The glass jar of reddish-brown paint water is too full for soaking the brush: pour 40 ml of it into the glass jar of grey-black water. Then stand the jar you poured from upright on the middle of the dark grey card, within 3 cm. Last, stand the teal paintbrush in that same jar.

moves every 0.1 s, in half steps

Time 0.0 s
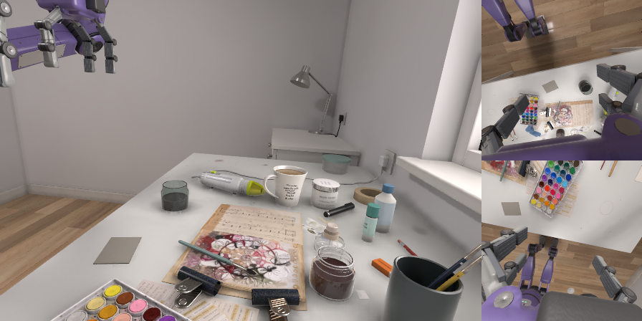C514 R435501299500600500488500401128e383456235 L414493397500600501512499599128e379464466

L500500500500500500474
L504502498500496500500
L510504494500490498500
L523508489500480494500
L537514482500468492500
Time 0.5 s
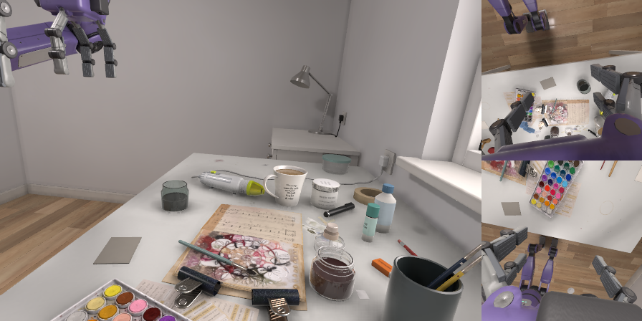C514 R434501299500600500488500401128e383456235 L418494395503600501501499600105e380464465

L551518474498454490500
L563522469499442486500
L570528465497436484500
L572530463495434484500
L574530463493434482500
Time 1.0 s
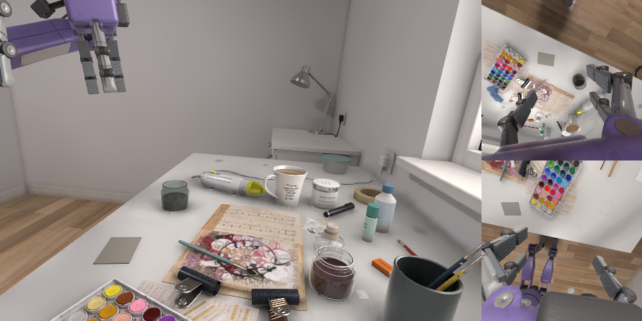C514 R434501299500600500488500401128e383456235 L436501386514599503447505585102e390462458

L574530463491434482500
L574530463489434481500
L574532463487434479500
L574534463485436479500
L574536465485436479500
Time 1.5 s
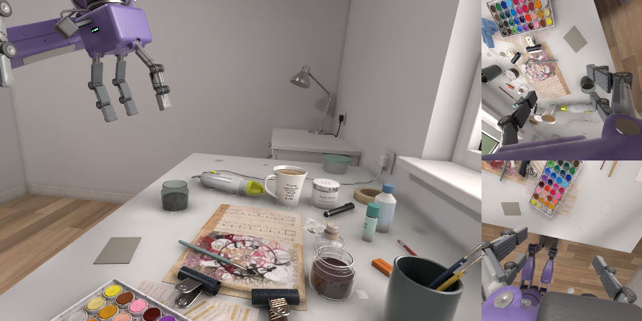C514 R434501299500600500488500401128e383456235 L456510376528596506410524537102e401462449

L574534465483436479500e536502462
L574536463479438479500e534504461
L574536463477438479500e536510460
L574538463477438479500e536510458
L574538463475440479500
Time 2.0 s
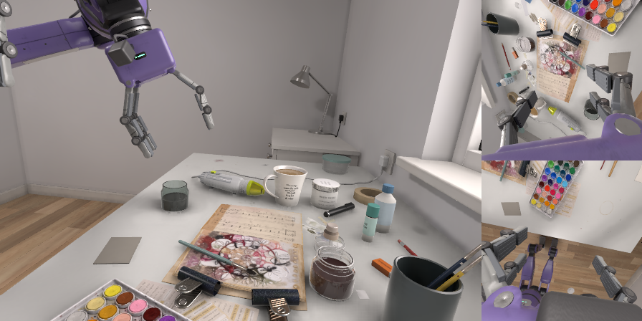C514 R435501299500600500488500401128e383456235 L476521366541591509413542475102e411464437

L574540463473440477500
L574542463471440477500
L574542463471442477500
L574542463469444477500
L574544463467444477500
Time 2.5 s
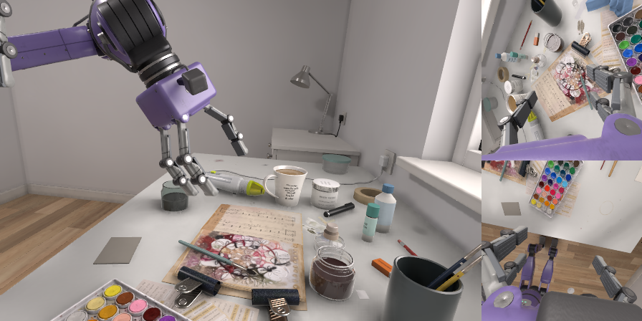C514 R434501299500600500488500401128e383456235 L496532356553584512451542424102e421471424

L574544463465446476500e530536447
L574546463463448474500e528538447
L572546463463448474500
L570546465461450476500
L563542469465456476500
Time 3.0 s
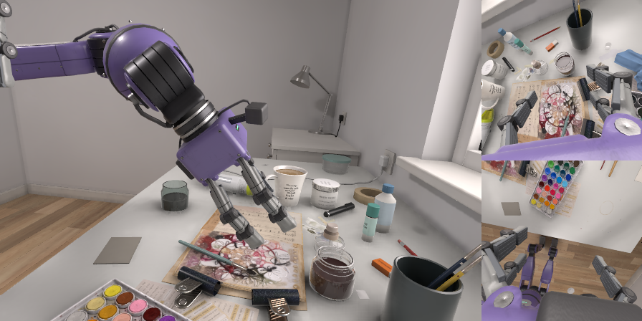C514 R435501299500600500488500401128e383456235 L516545347564575514502516401102e429483409

L555534474471464481500
L539524480477474485500
L525516487484482489500
L514508493492492494500
hold
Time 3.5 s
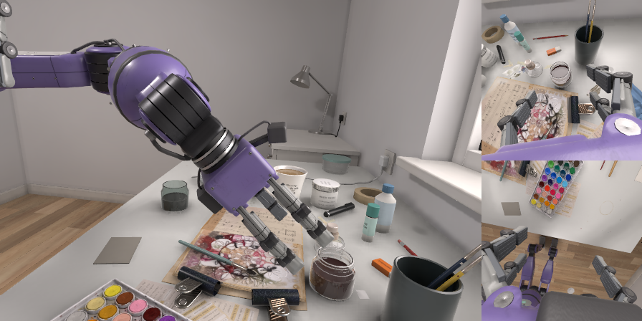C514 R435501299500600500488500401128e383456235 L523550343569571515521500402102e431491400

hold
hold
hold
L508506502
L516516505
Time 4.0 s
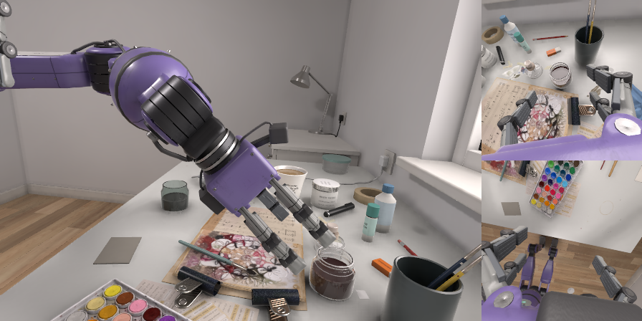C514 R434501299500600500488500401128e383456235 L525551343569571515521500402102e431492400

L526530507500498500500
L536540510
L542548510
L546548510500500498492
L544544510
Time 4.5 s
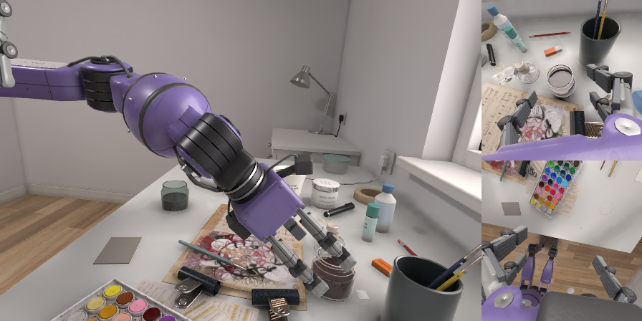C514 R435501299500600500488500401128e383456235 L534561346569571516522500403102e432500393

L540540508
L532532505
L524524503
L516516503
L508510502
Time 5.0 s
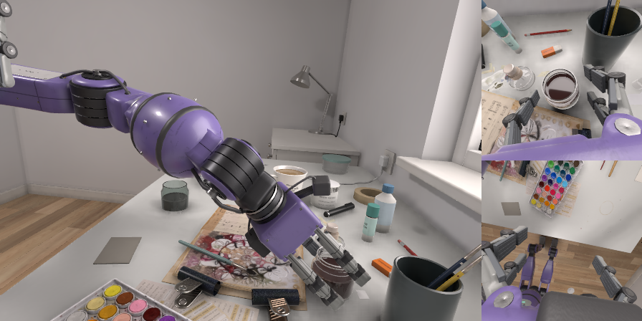C514 R435501299500600500488500401128e383456235 L542570347569571516522500403094e431507384

hold
hold
L502500502500500500460
L502500502500500500460
L500500500500500500460
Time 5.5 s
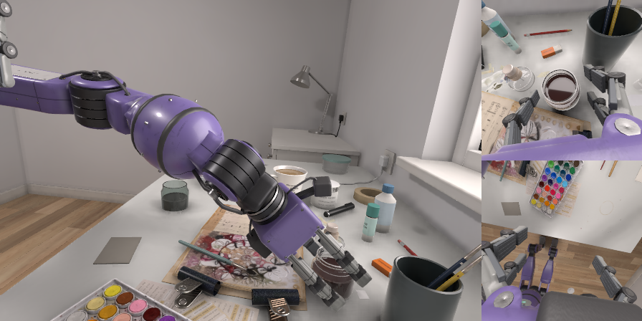C514 R435501299500600500488500401128e383456235 L542570348569571516522500402094e431508384

hold
hold
hold
hold
L500500500500500500460
L500500500500500500460
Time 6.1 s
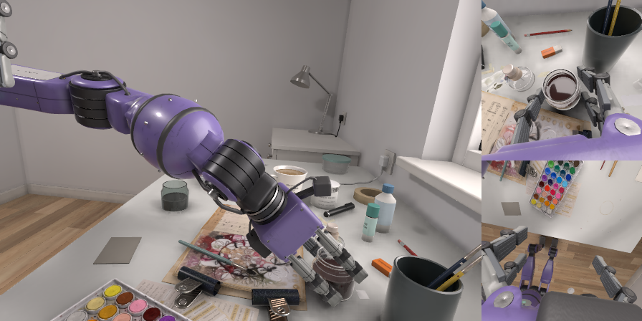C514 R435501299500600500488500401128e383456235 L542570348569571516522500403070e431507384

L500500498500500500490
L500500498500500500490
L500500500500500500490
L500500500
hold
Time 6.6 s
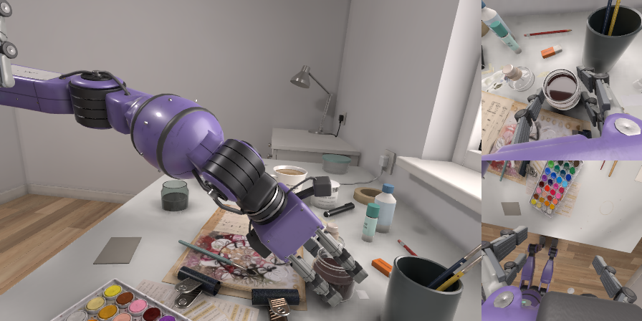C514 R435501299500600500488500401128e383456235 L542570347569571516522500403070e431507384

hold
hold
hold
L500494500
L498488502
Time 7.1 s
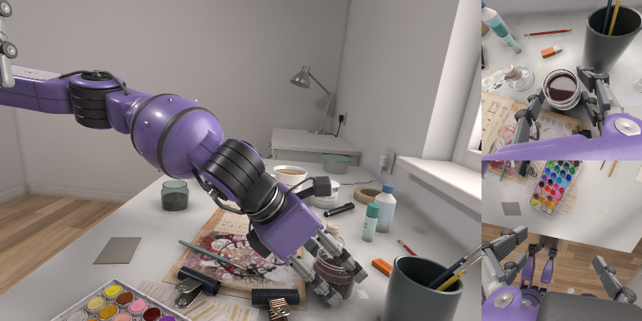C514 R435501299500600500488500401128e383456235 L542570347569571516522500403070e431507384

L496476504
L494468508500502500500
L487460515500506500500
L481458527500510500500
L470456537500516500500e496454594
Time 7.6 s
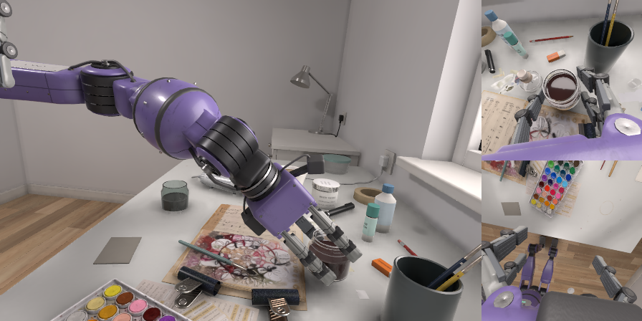C514 R435501299500600500488500401128e383456235 L539561351570570513518500402070e432501395

L460460546498520500500
L449468560500526502500
L445474568500532502500
L441480571500534502500
L439484573500536500500
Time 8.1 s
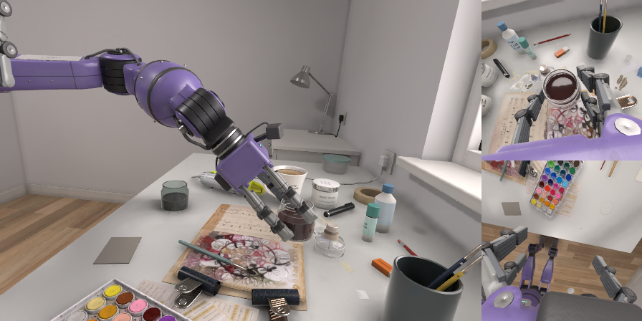C514 R435501299500600500488500401128e383457235 L526553367571570495493500400070e423491428

L439484573500536500500e435470609
L437488575500536502500
L437488573500536502500
L437490575500536500500
L439492575500536500500
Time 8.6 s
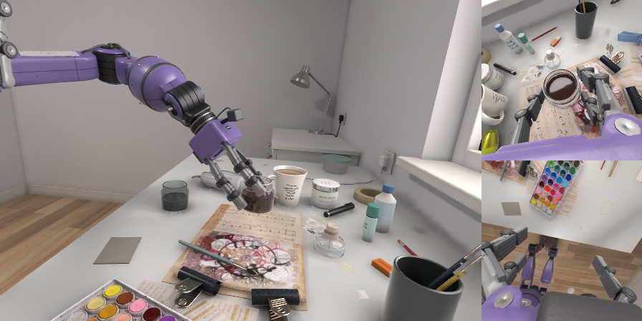C514 R435501299500600500488500401128e383457235 L509549387565571472460501408070e404485454

L439494575500536500500
L439494575500536500500
L439494575500536500500
L439496575500536500500
L439498575500536500500
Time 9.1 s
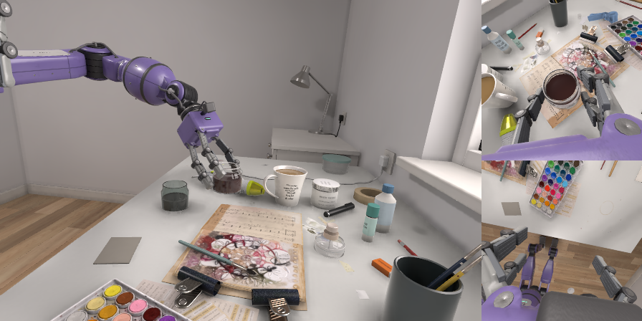C514 R435501299500600500488500401128e383457235 L491548407552571452432500427070e384483469

L439498575500536500500
L439500575498536500500
L439502575498538500500
L439504575500538500500
L439504575500536500500
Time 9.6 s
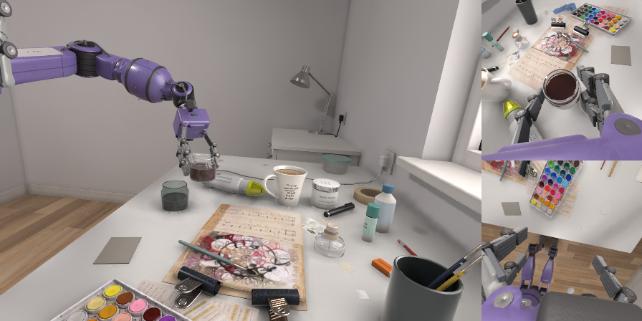C514 R435501299500600500488500401128e383457235 L474549427532571437411500454070e374481473

L439506575500534500500
L443508572500534500500
L447510564500532500500
L456508552500526500500
L466506541500520500500
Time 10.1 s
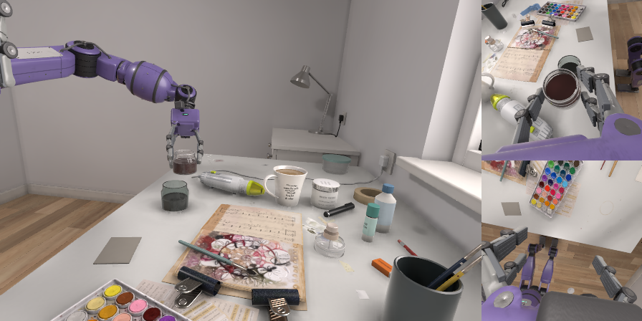C514 R435501299500600500488500401128e383457235 L459551445513570430402500482070e372481474

L477504529500514500500
L485504517500508500500
L494502510
hold
L500498500
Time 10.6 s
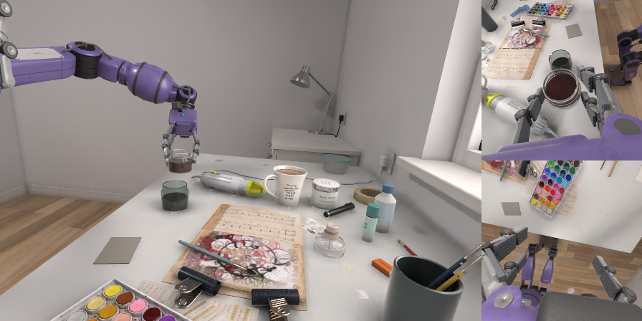C514 R435501299500600500488500401128e383457235 L456551449508570429401500489070e372482474

hold
hold
hold
L500496496506500500500
L498494490512500503500
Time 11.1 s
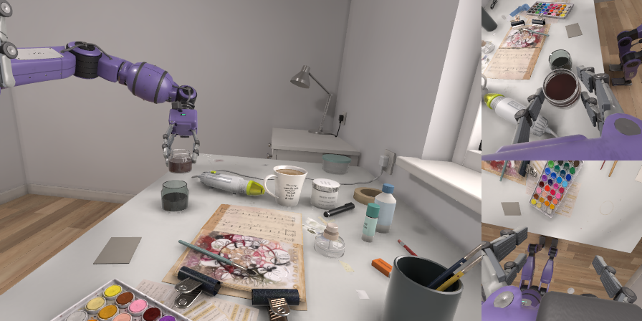C514 R435501299500600500488500401128e383457235 L456551449508572431401500489070e372482474

L499490480520500503500
L501488474526500503500
L501486466532500503500
L502484458536500504500
L504486454538500504500
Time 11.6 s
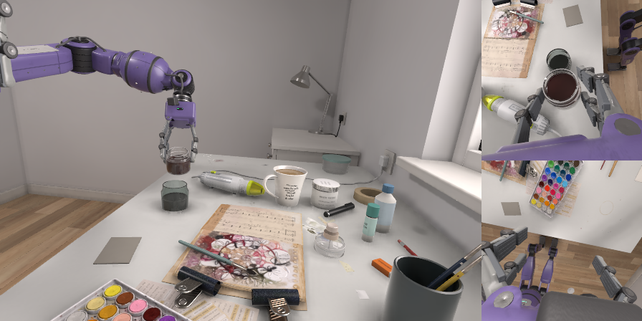C514 R435501299500600500488500401128e383457235 L456549441505588452401500489070e370478474

L504488456536500504500
L504492458536500506500
L504494460538500506500e541504484
L504496462538500504500
L503496468538500504500
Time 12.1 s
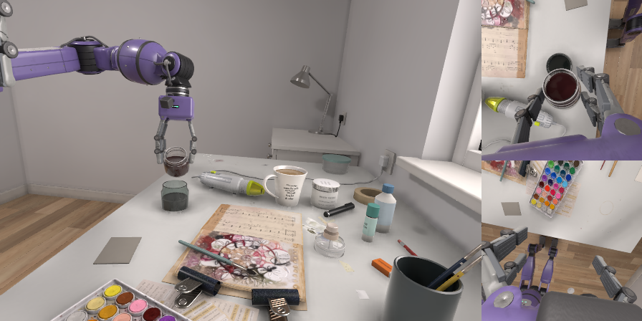C514 R435501299500600500488500401128e383456235 L457546430502599487401500489070e379479471

L501502480538500506500
L503502488538500504500
L500508496534500503500
L500510498530500503500
L500510502528500503500
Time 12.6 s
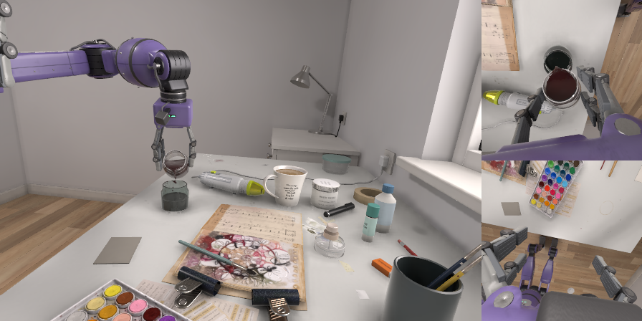C514 R435501299500600500488500401128e383456235 L458548427498598520401500489070e391483464

L500508500528500503500
L498506498524500503500e529500477
L498504498518500503500
hold
L500498500
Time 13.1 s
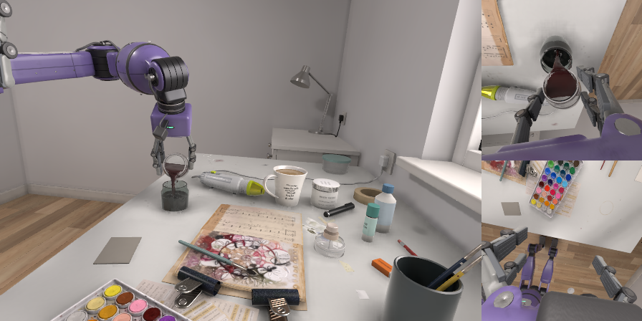C514 R435501299500600500488500401128e383457235 L458549427496592538401500489070e398484460

L500494498492500500500
L500488494482500499500
L500486494474500497500
L500486496468500497500
L500488500466502497500
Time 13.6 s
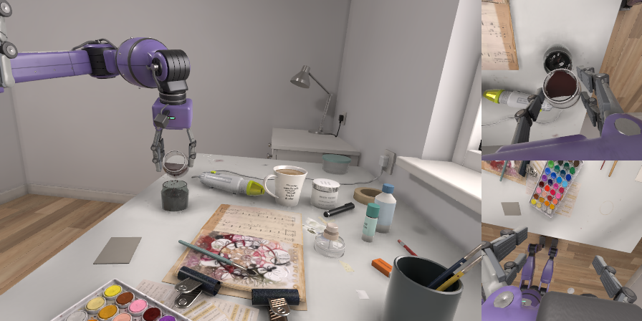C514 R435501299500600500488500401128e383457235 L458547426497598521401500489070e392482464

L500490502466500497500
L500494504466500497500
L500496504464500496500
L500498504466500497500
L500498504466500495500
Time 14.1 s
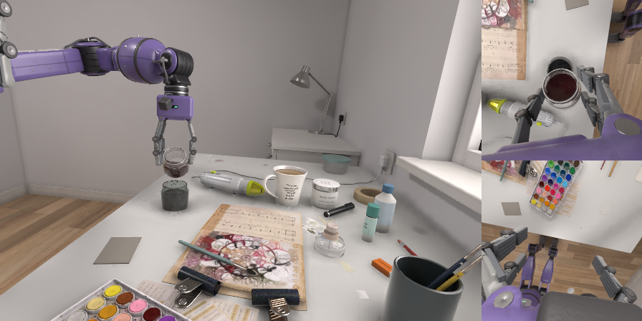C514 R435501299500600500488500401128e383457235 L458546426500600491401499489070e381480470

L498498504466500495500
L498500504466500497500
L500502504466500497500
L502504502466500497500
L500504502466500497500
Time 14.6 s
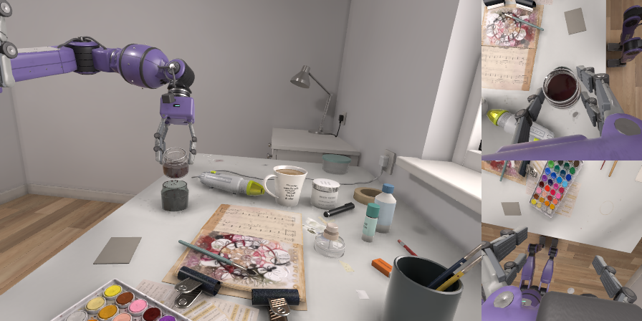C514 R435501299500600500488500401128e383457235 L458546427505590457401500489070e373479473

L498504500466500497500
L500506500466500497500
L500506498468500497500
L500504498476500497500
L500504498484498499500
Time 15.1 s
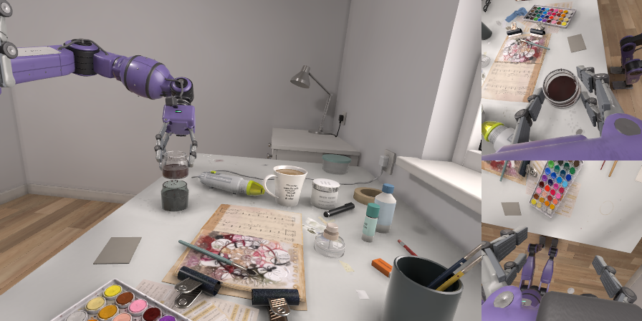C514 R435501299500600500488500401128e383457235 L458548427507573433401500489070e372480474

L500500498492498500500
L500500500498500500500
hold
hold
L498496492500504500500
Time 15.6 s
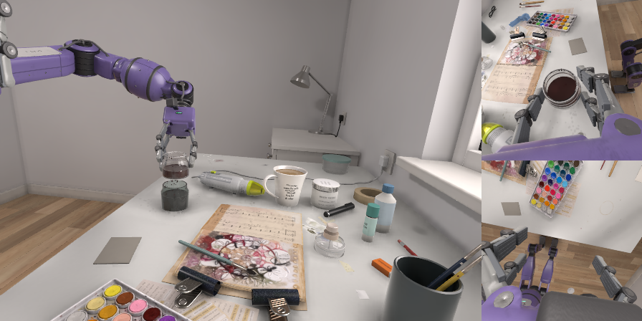C514 R435501299500600500488500401128e383457235 L458548427508571430401500489070e372481474

L495492482500508500500
L491488466500512500500
L488484451500518500500
L485482433500526500500
L481484421498530500500
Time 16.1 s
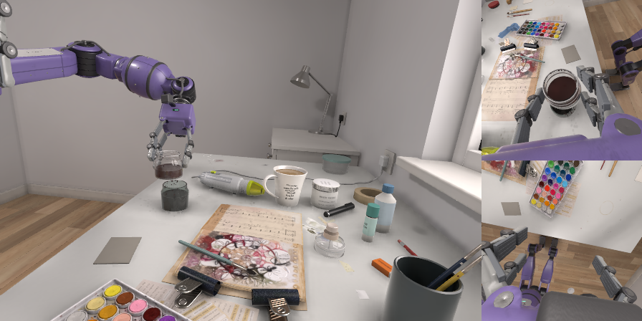C514 R434501299500600500488500401128e383457235 L455545416497571430400500504070e376482473

L478490413498534500500e543508482
L478496409498536500500
L480506409500534500500
L478518411500534500500
L478528413498534500500
